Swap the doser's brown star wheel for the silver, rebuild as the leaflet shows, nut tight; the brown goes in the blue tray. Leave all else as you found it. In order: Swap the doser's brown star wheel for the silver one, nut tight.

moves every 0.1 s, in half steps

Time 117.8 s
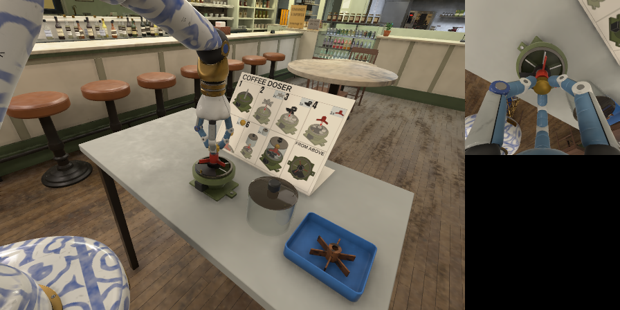C533 R489587384500600500579500439023t500480646i517509647m482510646e446492322

R501496497500608500500
R499496498502608499500
R499496498502608499500
R499496498503602501500m519491490
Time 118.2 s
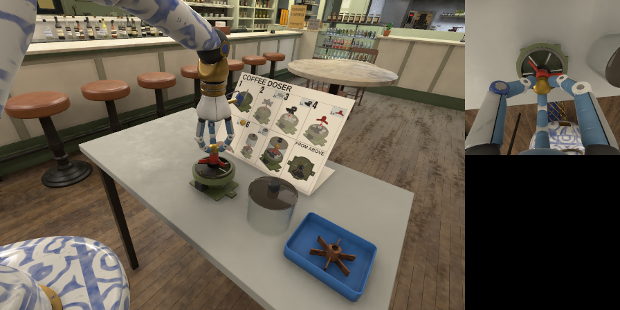C533 R489587384500600500511500401023t500480646i516509647m482510646e442493325

R499496498500564500500
R499496498500524500500
hold
hold
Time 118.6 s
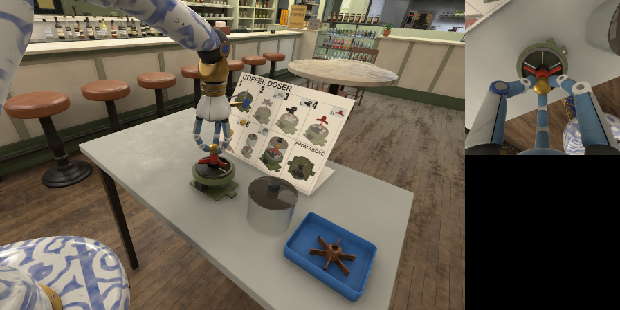C533 R489587384500600500482500402023t500480646i516509647m483510646e440493326

R499498498500500500500
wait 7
Rt500513494i481491490m517490490
R500498500500498500500t500506497i491496496m509495496
R500496500500494500500t500499500i500501500m500500501
R500496500500482500500i501501500m499501500
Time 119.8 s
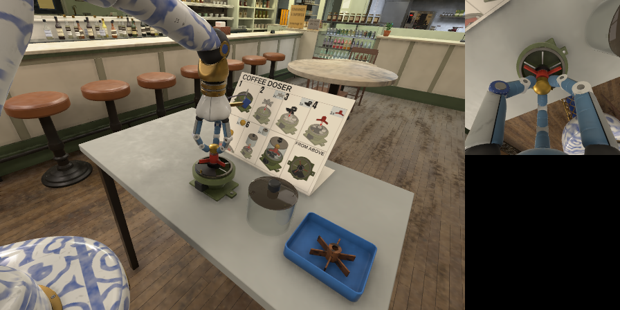C533 R489587384500600500484500401025t500479646i517510647m482510647e441493326

R500496500500466500500t500499500i501501500
R500498500500436500500t500498499i501501499m499501499
R500498500500406500500t500497500i502501500m498502500
R501500497499392498500t500495500i506503499m496503500
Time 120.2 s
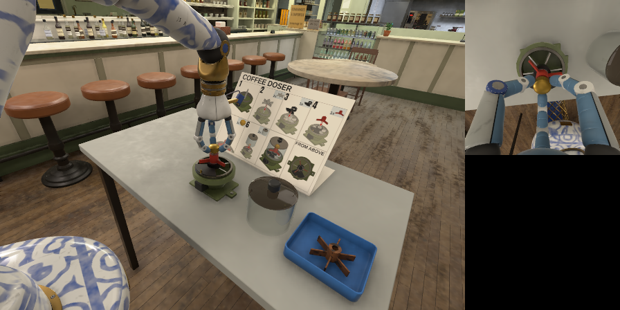C533 R489586384500600500529500404029t500477646i519511647m480512646e443493324

R499500498497390499500i505502500m497502500
R500500500498390501500t500498501
R500500500498390501500i501500500
R500500500500390500500
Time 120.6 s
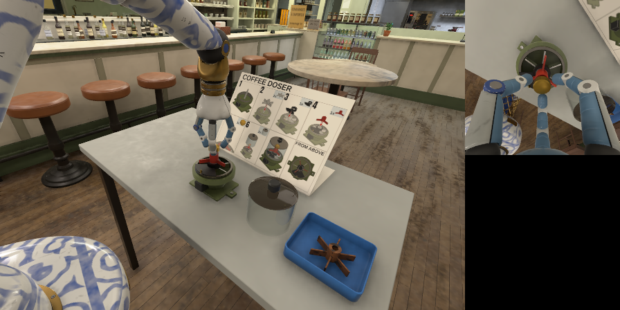C533 R489586384500600500585500447037t500473646i524513647m477513646e447492322

R500500500500390500500
R500500500498390501500
R500500500497390499500
R500500500497390499500
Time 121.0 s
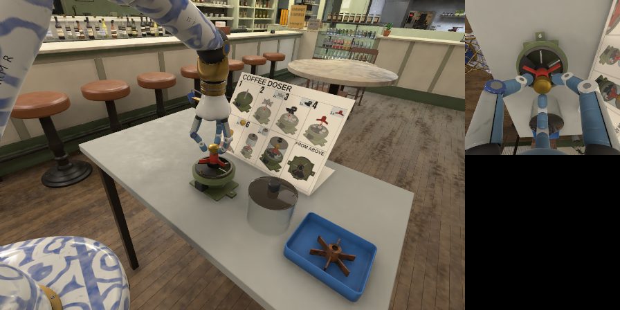C533 R489586384500600500593500536037t500473647i524513647m477514646e451492319

R500500500498390501500
R500500500498390501500
R500500500500390500500
R500500500498390501500
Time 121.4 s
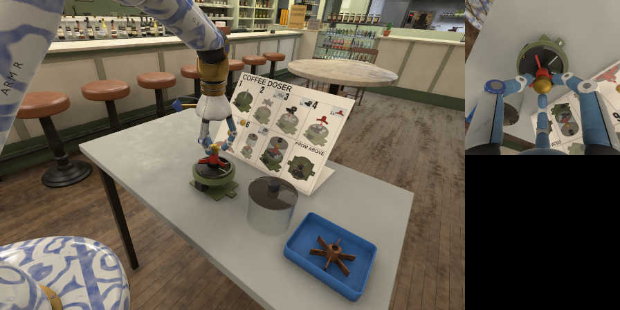C533 R489586384500600500537500593037t500473647i524513647m477514646e455492317

R500500500498390501500
R500500500498390501500
R499500498500390500500
R500500500500390500500
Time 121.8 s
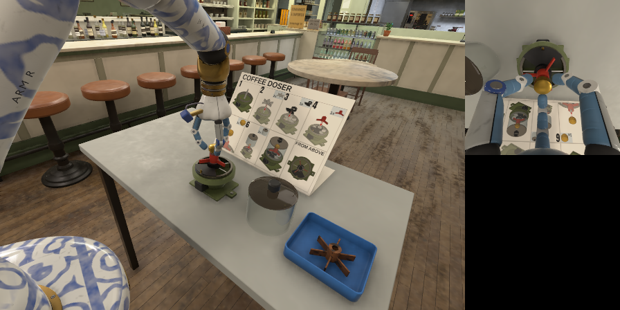C533 R489586384500600500458500591037t500473647i524513647m477514646e459493314

R500500500499390498500
R500500500497390499500
R500500500498390501500
R500500500498390501500
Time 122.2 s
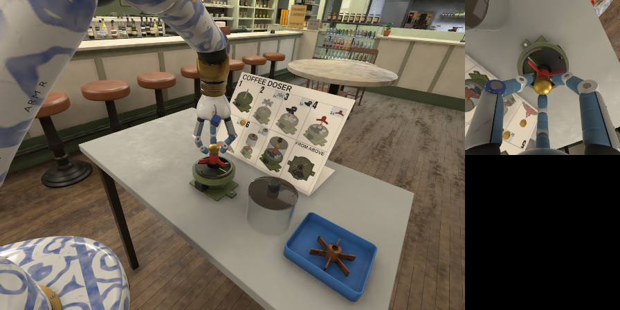C533 R489586384500600500405500531037t500473647i524513647m477514646e464495312

R500500500500390500500
R500500500500390500500
R499500498500390500500t500502500i498499500m501499500
R499500498499396498500t500504499i495498499m504498499
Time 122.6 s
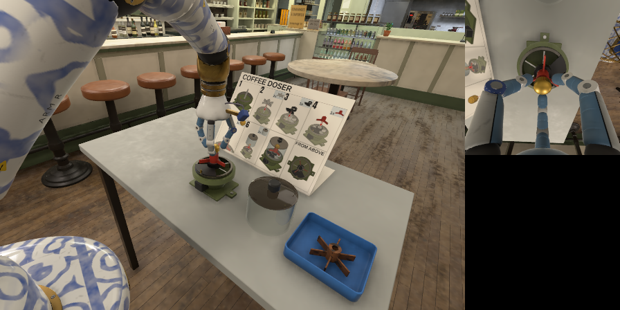C533 R489586384500600500413500451037t500474647i523513647m477513646e469497310

R500500500499410498500t500503500i498499500m501499500
R500500500498448501500t500505500i496498500m504498500
R500500500498486501500t500504500
R500498500500510500500t500505500i496498500m503498500
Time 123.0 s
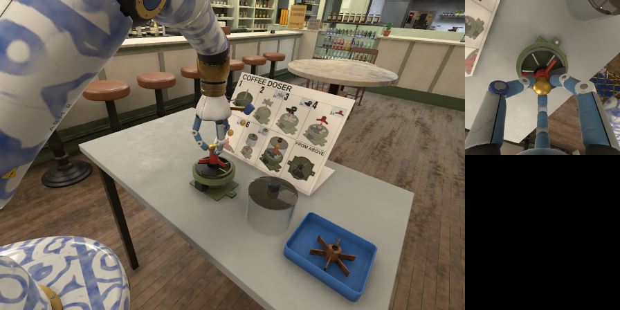C533 R489586384500600499440499420028t500478647i519511646m480511646e472498309

R500498500502528499500t500500499i496498500m504498500
R500500500502562499500t500501500i499500500m500499500
R499500498501594502500t500507497i492496496m507495496
R500500500501608502500t500513494i486493492m514491492
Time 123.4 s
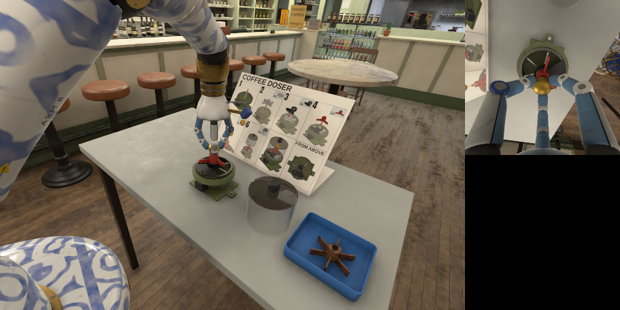C533 R489586384500600500412500452025t500479647i518510647m482511646e469497310

R500498500502610499500t500517492i481490489m518489490
R500498500502610499500
R500498500500608500500t500515493m517488490
R500496500500608500500
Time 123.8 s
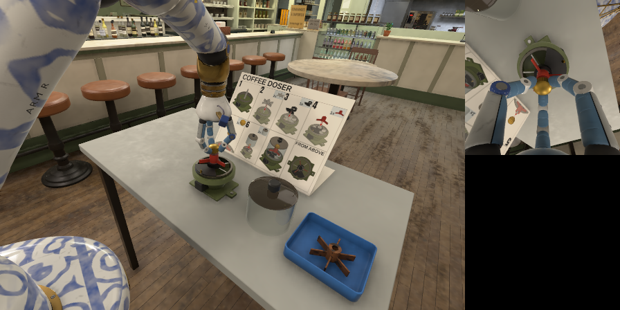C533 R489587384500600500405500531023t500481646i517510646m483511646e464495312

R500496500502610499500
R500496500502610499500
R500496500503610501500
R500496500503610501500
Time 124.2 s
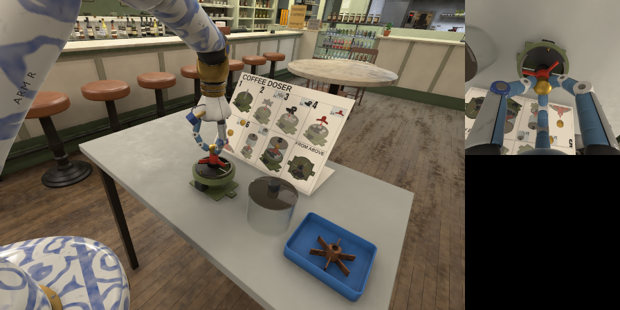C533 R489587384500600500458500591023t500481646i517509646m483511646e459493315

R500496500500610500500
R502496499500608500500
R502496499502608499500
R502496499502610499500
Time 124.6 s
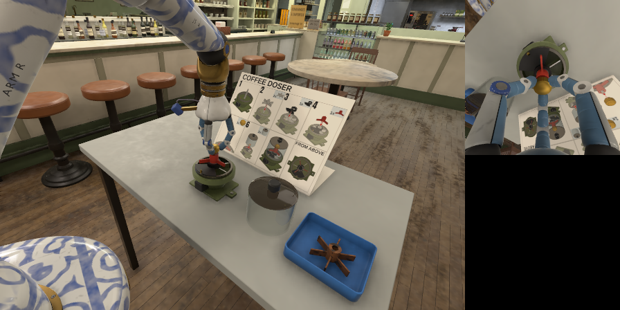C533 R489587384500600500536500593023t500481646i517509646m483511646e454492317

R502496499502610499500i481491490m516487490
R502496499502610499500
R502496499503610501500
R502496499503610501500
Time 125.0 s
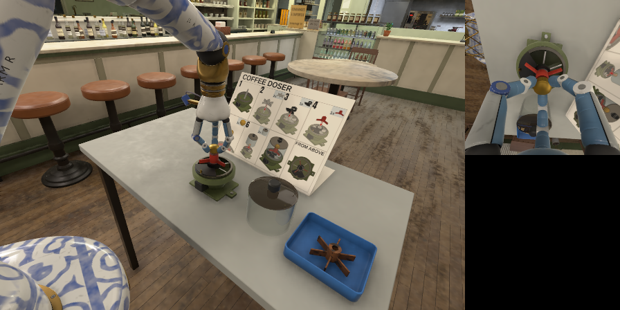C533 R489587384500600500593500537023t500481646i517510646m483510646e450492320

R502496499500610500500
R502496499500610500500
R501496497502610499500
R501496497502610499500
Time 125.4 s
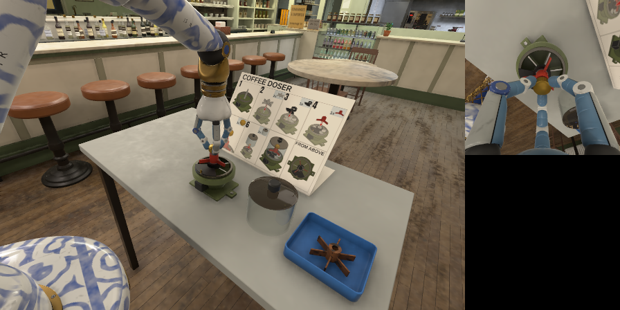C533 R489587384500600500590500457023t500480646i516510646m482510646e446492322

R499496498500608500500
R499494498500608500500
R499494498502610499500
R499496498502610499500
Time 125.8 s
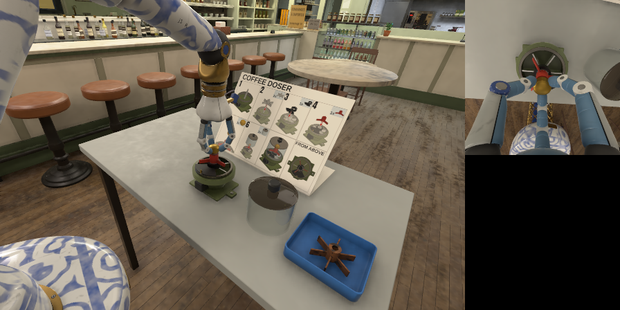C533 R489587384500600500531500405023t500480646i516510646m482510646e442493325

R499494498500602500500
R500494500500564500500
hold
Ri483490490m517489490
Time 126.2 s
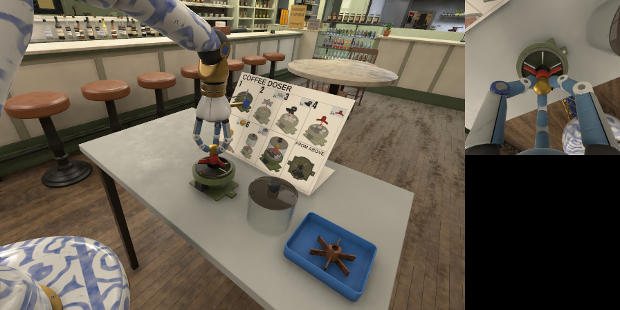C533 R489587384500600500483500402023t500480646i516510646m482510646e440494327

hold
Rt500511495i487492493m513492493
Rt500504499i495497498m505497498
R499496498500494500500t500499500i501500500m499500500
R499496498500484500500t500499500i501501500m499500500
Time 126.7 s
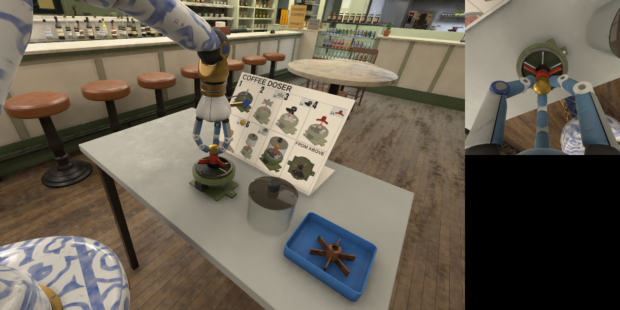C533 R489587384500600500486500401026t500479647i518511647m480510646e440493327

R499496498500468500500t500498499i501501499m499501499
R500498500500436500500t500498499i502501499m499501499
R500500500497406499500t500496500i503502500m497502500
R500500500497392499500t500497500i503501500
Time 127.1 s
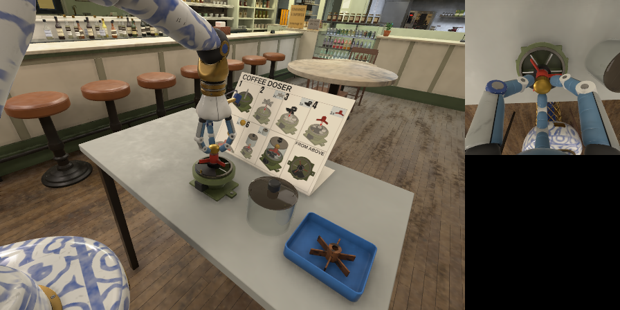C533 R489587384500600499539499408032t500475646i520512646m479512646e442493325

R500500500500390500500i503501500
R501500497500390500500t500499500i502501500
R501500497498390501500t500499500m499501500
R500500500498390501500i501500501
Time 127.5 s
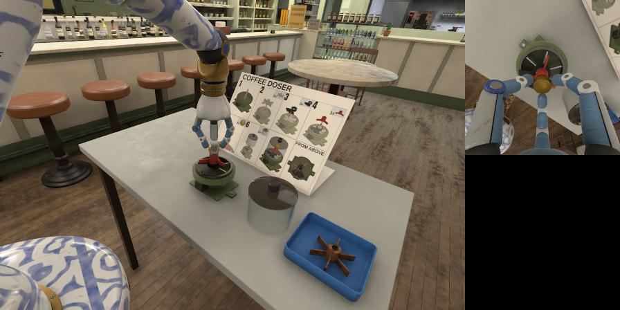C533 R489587384500600500594500465036t500474646i522513646m477513646e446492322

R500500500498390501500
R500500500499390498500
R500500500500390500500
R500500500498390501500
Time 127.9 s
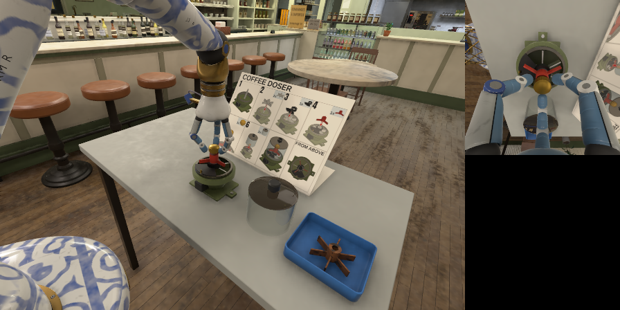C533 R489587384500600500589500545037t500474646i523513647m477513646e450492320

R502500499498390501500e526502485
R500500500498390501500
R502500499499390498500
R500500500499390498500
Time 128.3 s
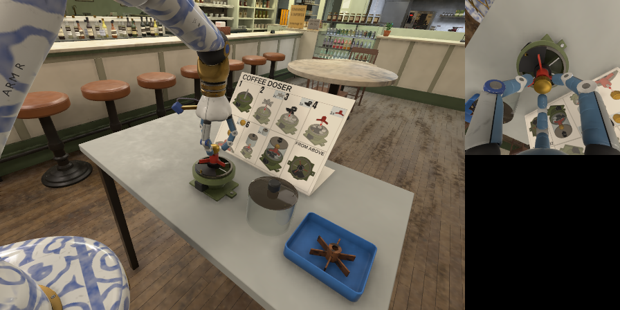C533 R489587384501600500527500596037t500474646i523513647m477513646e455492317

R499498498498390501500
R500500500498390501500
R500500500498390501500
R500500500498390501500
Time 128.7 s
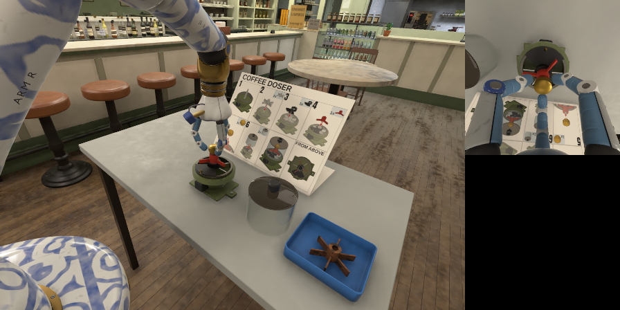C533 R489587384500600500448500586037t500474646i523513647m477513646e459493315

R500500500500390500500
R500500500500390500500
R500500500499390498500
R500500500499390498500
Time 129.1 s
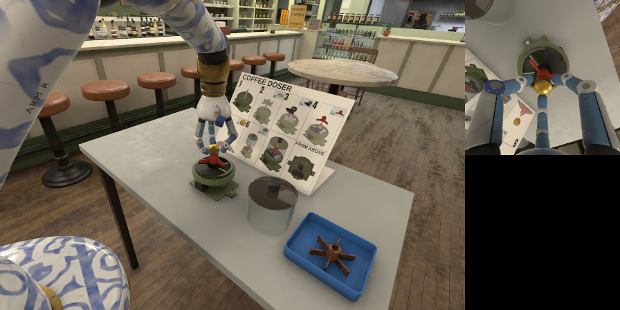C533 R489587384500600500402500520037t500473646i523513647m477513646e464495312

R499500498498390501500
R499500498498390501500
R500500500500392500500t500501501i499499500m501499501
R500500500500396500500t500503499i495497498m504498499
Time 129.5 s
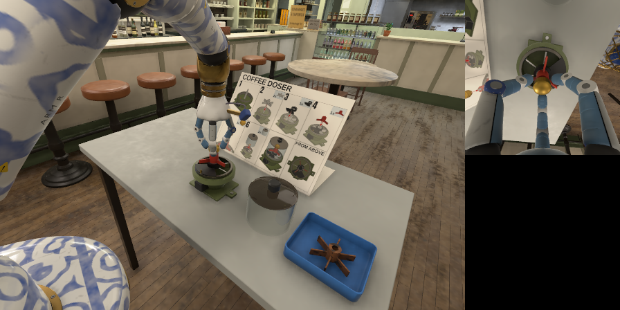C533 R489587384500600500418500443036t500474647i522513647m477513647e469497310

R500500500500408500500t500501500i497499499m501500500
R500500500500446500500t500505500i496498500m504498500
R500500500500486500500t500503501
R500500500500512500500t500504500i497498500m503498500
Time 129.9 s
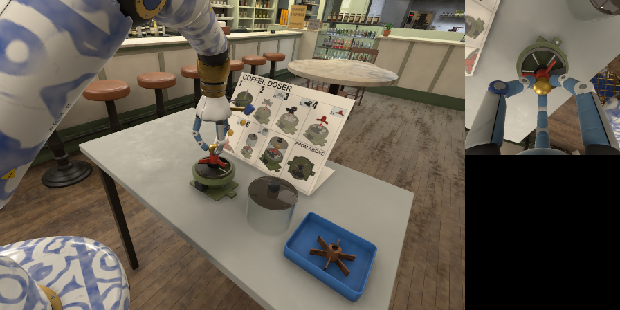C533 R489587384500600500439500421027t500478647i519511647m481511647e472498308

R500500500500530500500t500505500i496498500m504498500
R500500500500562500500t500503499i497499499m503498499
R500500500500592500500t500508496i490495495m510494495
R500500500502608499500t500513493i483491490m516489490
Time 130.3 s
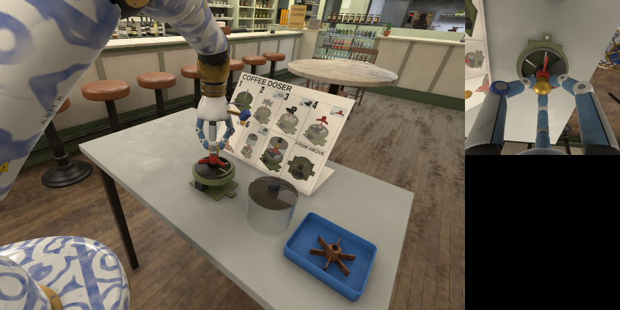C533 R489587384500600500408500461024t500480646i517510646m482511646e469497310

R500498500502610499500t500515493i481490489m518488489
R500498500500610500500m517488490
R500496500500610500500
R500496500502610499500
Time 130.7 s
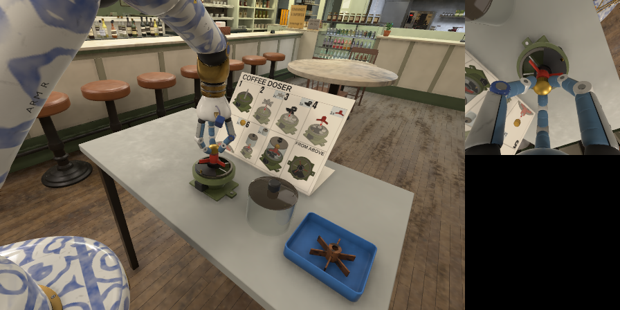C533 R489587384500600500409500541023t500481646i517509646m483511646e464495313

R500496500502610499500
R500496500502610499500
R502496499503610501500
R502496499503608501500
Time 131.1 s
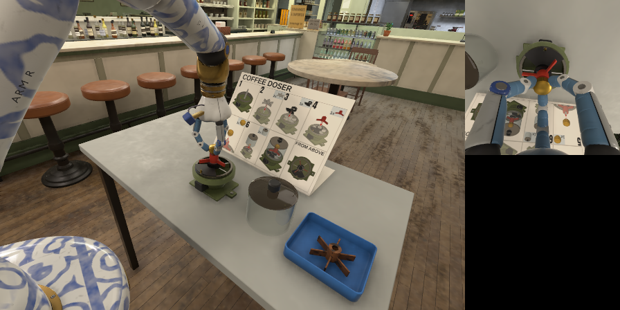C533 R489587384500600500467500594023t500481646i517509646m483511646e459493315

R502496499500608500500
R502496499500610500500
R502496499502610499500
R502496499502610499500
